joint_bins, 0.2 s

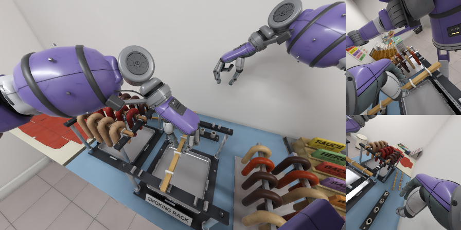R joints 136 75 -91 81 115 -78 -37, 509 -397 1116, 0 0 -100, 71 70 0, 30, tips 15 24 125, 23 69 126, 6 69 126, -10 40 66. L joints 119 12 -85 98 125 -70 -54, 334 -123 1043, -4 -4 -100, 71 70 -6, 8, tips 15 -33 124, 24 -56 125, 6 -55 125, -11 -43 56. Torso joints 422. Base. Camera 168 -31 1313, 71 -28 -64, -37 -93 0

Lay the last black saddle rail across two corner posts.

135 128 119 128 131 130 127 79 128 128 128 128 128 128 128 128 128 128 128 128 128 128 128 129 128 128 128 0 128 128 128 128 128 128 128 128 128 128 128 128 128 128 128 128
